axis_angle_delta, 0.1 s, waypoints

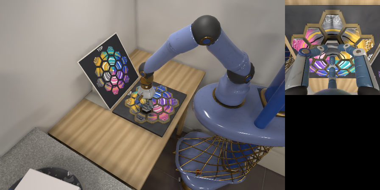R 478 52 63, -1 0 -100, 63 -77 0, 34, tips 0 -24 146, 22 13 147, -23 13 147. Base. Camera 374 728 892, 12 -66 -74, -99 -17 -1

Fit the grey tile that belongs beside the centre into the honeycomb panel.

position: 0.0 0.0 -1.0; rotation: 0.44 0.16 -0.88 0.8; gripper: 1.9; thumb: 0.0 1.1 -0.5; index: -1.4 -0.8 -0.7; middle: 1.5 -0.8 -0.7
base: 0.0 0.0 0.0
